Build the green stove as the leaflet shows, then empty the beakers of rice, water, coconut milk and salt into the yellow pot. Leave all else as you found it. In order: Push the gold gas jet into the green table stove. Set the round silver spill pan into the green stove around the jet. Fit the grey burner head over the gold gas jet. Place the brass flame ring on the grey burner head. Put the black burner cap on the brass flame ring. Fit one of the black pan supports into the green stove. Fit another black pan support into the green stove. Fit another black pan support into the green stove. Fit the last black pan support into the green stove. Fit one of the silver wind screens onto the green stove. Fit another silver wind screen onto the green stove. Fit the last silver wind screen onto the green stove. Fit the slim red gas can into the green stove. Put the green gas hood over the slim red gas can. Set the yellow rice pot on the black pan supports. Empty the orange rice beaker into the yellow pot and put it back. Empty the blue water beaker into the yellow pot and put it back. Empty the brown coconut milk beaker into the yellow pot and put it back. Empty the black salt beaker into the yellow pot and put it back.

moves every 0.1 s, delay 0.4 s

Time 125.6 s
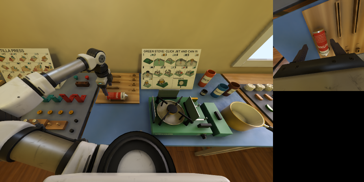C550 R452610347500600499507501600076e414548266 E500550

hold
R513506501
R525513501
R531518501
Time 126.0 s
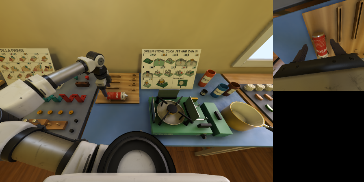C550 R449614348500600500500500600076e413549266 E500550

R527520501
R518523501
R508526500
R502525500
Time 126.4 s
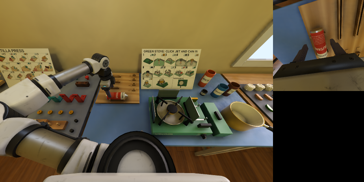C550 R456618349500600500500500600076e414550268 E500550

R500522500
R500513500
hold
hold
